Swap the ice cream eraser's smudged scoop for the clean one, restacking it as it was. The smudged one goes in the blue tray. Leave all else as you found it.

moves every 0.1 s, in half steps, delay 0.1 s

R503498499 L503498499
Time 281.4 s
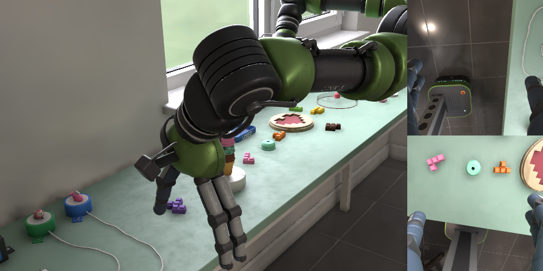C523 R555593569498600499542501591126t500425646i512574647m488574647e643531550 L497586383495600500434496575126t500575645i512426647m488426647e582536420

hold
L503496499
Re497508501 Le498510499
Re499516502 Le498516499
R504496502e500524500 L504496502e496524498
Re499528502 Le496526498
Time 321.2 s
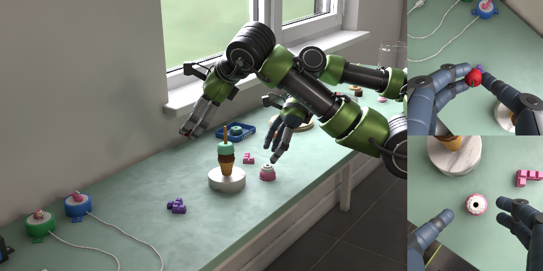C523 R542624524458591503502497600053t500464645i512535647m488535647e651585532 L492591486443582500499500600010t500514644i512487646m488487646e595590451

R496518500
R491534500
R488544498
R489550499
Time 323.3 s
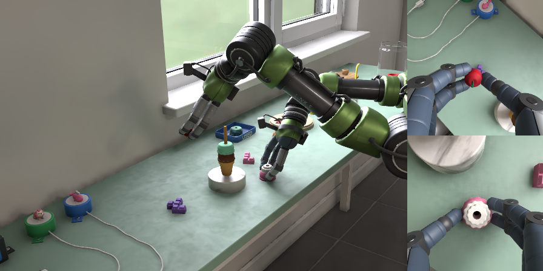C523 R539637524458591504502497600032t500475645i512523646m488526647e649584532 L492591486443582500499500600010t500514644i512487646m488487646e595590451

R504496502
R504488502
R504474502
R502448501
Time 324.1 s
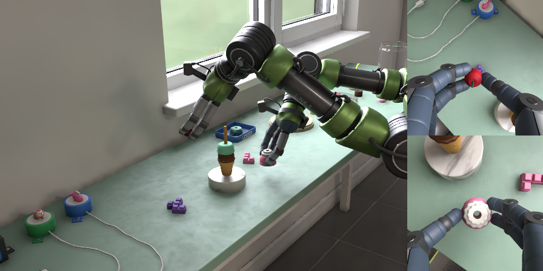C523 R539624524458591503502497600032t500476645i512523647m488526646e649584533 L492591486443582500499500600010t500514644i512487646m488487646e595590451

R491360495
R471368487t500508498i500493498m500492498
R449382478
R430412470
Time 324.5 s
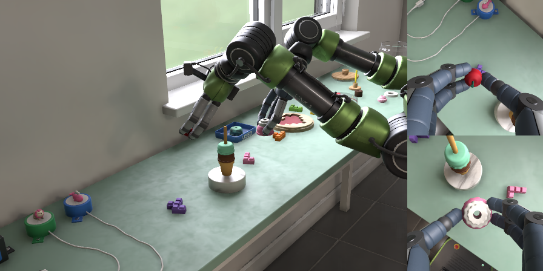C523 R536603523458591504502497600032t500476645i512523647m488526646e644581533 L492591486443582500499500600010t500514644i512487646m488487646e595590451

R423442466t500507498i500494498m500493498
R433468472
R452484479
R472492488
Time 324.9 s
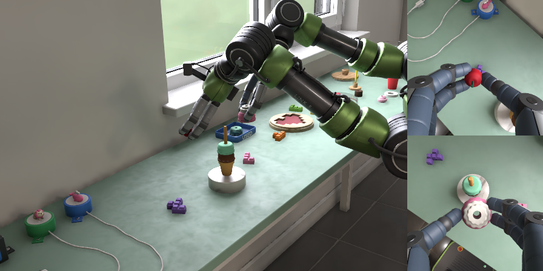C523 R525594518458591504502497600032t500475645i512523646m488526646e631572531 L491591486443582500499500600010t500514644i512487646m488487646e595590451

R489496494499500502500
hold
hold
hold
R491500500
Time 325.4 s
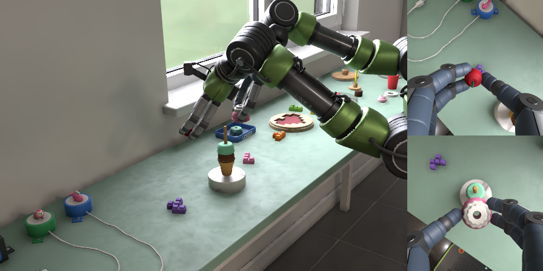C523 R522594517458591503502497600032t500475645i512523646m488526646e628570531 L492591486443582500499500600010t500514644i512487646m488487646e595590451

R479500501
R459502501
R449506503
R453510503
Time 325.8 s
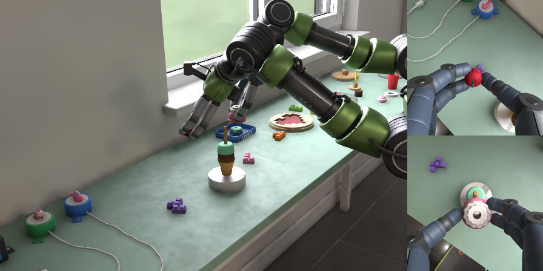C523 R519594517458591503502497600032t500475645i512523646m488526646e626568531 L492591486443582500499500600010t500514644i512487646m488487646e595590451

R471516503t500508498i500493498m500493499
R488518501t500507499i500494499
R497518501 Lt500478489m500521489
R503522499i500494498
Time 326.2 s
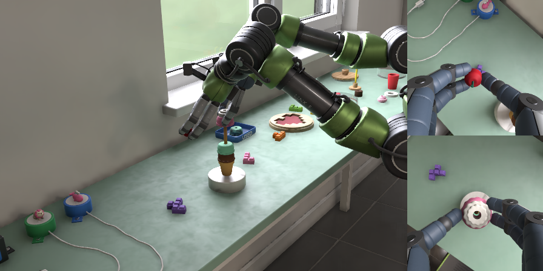C523 R512597518458591503502497600032t500475645i512523646m488526647e621563531 L491591486443582500499500600010t500514644i512487646m488487646e595590451

R503528499
R503534499
R503538499
R502536501
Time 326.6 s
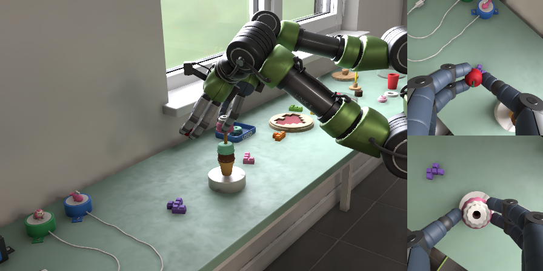C523 R512601518458591503502497600032t500475646i512522646m488526647e622564531 L492591486443582500499500600010t500514644i512487646m488487646e595590451

R502536501
R503532499t500509497
R503524499
R503516499
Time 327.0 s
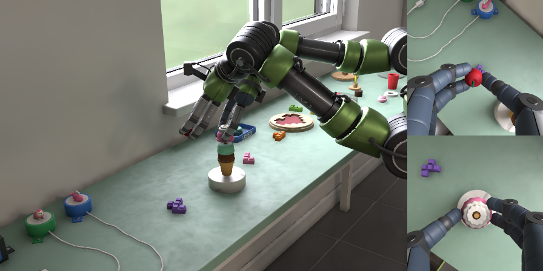C523 R512607518458591503502497600032t500475646i512523646m488526647e622564531 L492591486443582500499500600010t500514644i512487646m488487646e595590451

Ri500493498m500491498
hold
Rt500509498i500492498
Rt500510497m500490497
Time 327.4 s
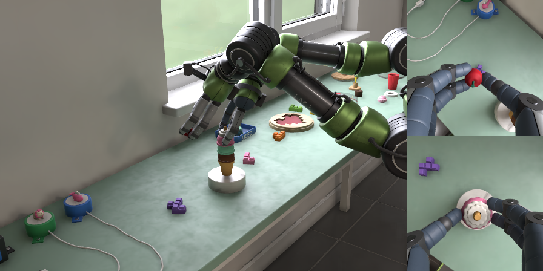C523 R512609518458591503502497600032t500475645i512523646m488526647e623565531 L492591486443582500499500600010t500514644i512487646m488487646e595590451

hold
Rt500508498i500494498m500492498
Rt500503500i500498500m500498500
Rt500499500i500501500m500501500
Rt500498500i500502500m500502500
Rt500497500i500503500m500503500
Rt500496500i500504500m500504500
